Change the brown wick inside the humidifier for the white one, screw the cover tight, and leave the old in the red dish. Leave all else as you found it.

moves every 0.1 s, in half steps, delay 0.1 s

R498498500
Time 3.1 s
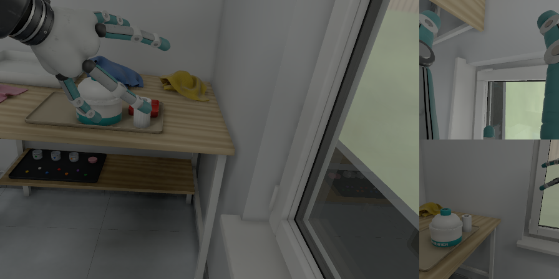C526 R467538382552550570584484449158t500410647i585472647m553573647r447573647l415472647e459408340

B502496500
B506485500
B512471500
B517458500
B520450500
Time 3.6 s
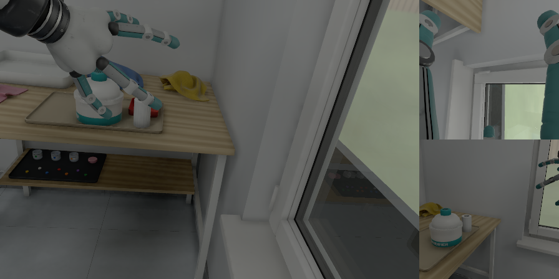C526 R474538390552550570584484449158t500410647i585472647m553573647r447573647l415472647e467408349

B521447500
B520450500
B517457500
B513467500
B508481500
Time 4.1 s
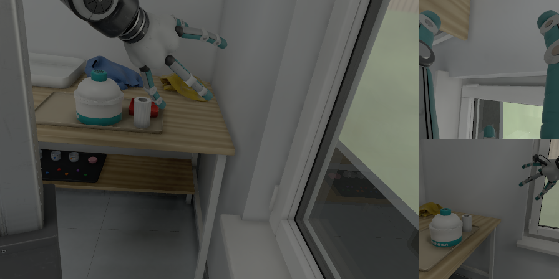C526 R493538410552550569584484449158t500410647i585472647m553573647r447573647l415472647e483408366

hold
hold
hold
hold
hold
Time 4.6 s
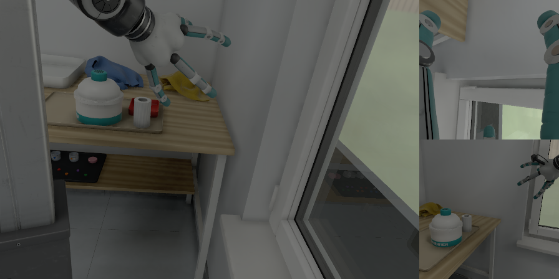C526 R494538411552550570584484449158t500410647i585472647m553573647r447573647l415472647e487408370

hold
R499500502
hold
hold
R491502515498494500500t500503500i497501500m498498500r502498500l503501500
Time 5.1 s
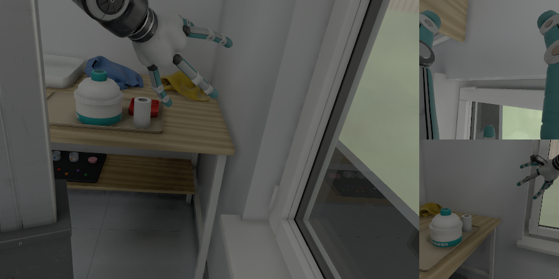C526 R494538412552550570584484449158t500410647i585472647m553573647r447573647l415472647e487408370

R484506535495484503500t500506500i494502500m496495500r504495500l506502500
R473510558489474505500t500509500i492503500m495493500r505493500l508503500
R463514575485466506500t500510500i491503500m494492500r506492500l509503500
R450516587483460506500t500505501i497501501m498497501r502497501l503501501
R442514591479454507500t500510502i482506503m489485503r511485503l518506503
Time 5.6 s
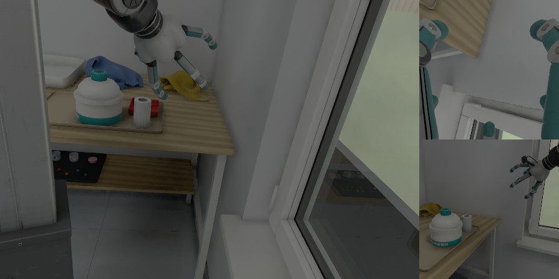C526 R486542428530560574595484474141t500422647i575476647m546564647r454564647l425476647e482404386

R436514590476452504500t500496499i499500499m500499499r500499499l501500499
R431512587475454500500t500499498i500500498m500500498r500500498l500500498
R426508584475454498500t500499499i505498498m503504498r497504498l495498498
R421504581472452495500t500510501i488504501m492490501r508490501l512504501
R420498578473452490500t500502500i500500499m500500499r500500499l500500499
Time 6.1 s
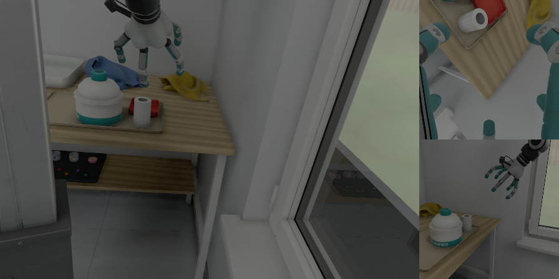C526 R468545450501575566597483517136t500423647i572477647m544561647r456561647l428477647e468397406

R417494574474454486500i502499499m501502499r499502499l498499499
R420490567475458483500
R424486560479464483500l497499500
R443486543484474485500m501501500r499501500
R463488526491482490500
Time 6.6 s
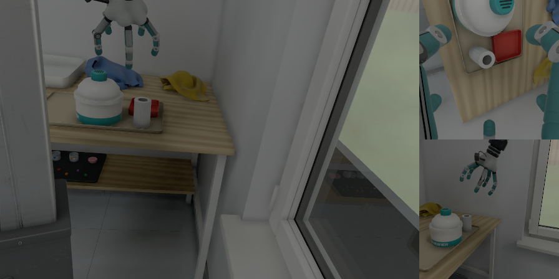C526 R446544469492590543579479558134t500424647i571476646m544561646r456561646l428476647e440388422

R484494510497490497500
R496498501
hold
hold
R500498498
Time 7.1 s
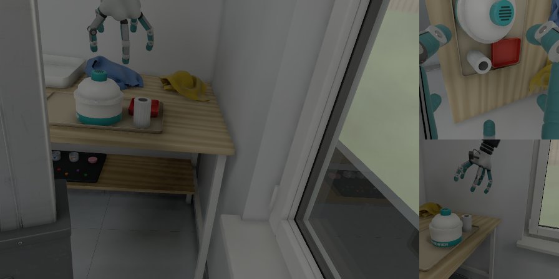C526 R444543471491591541576479562135t500424647i571476646m544561646r456561646l428476647e438388423

hold
R496500501498506500500t500505500i496502500m498497500r502497500l503501500
R493502504494514501500t500508500i493503500m496494500r504494500l506502500
R483506513491528504500t500511500i490504500m494491500r506491500l509503500
R473510523488546509500t500509500i489503500m493491500r507490500l510504500
R466514529484564512500t500506500i489503500m493490500r507490500l511504500
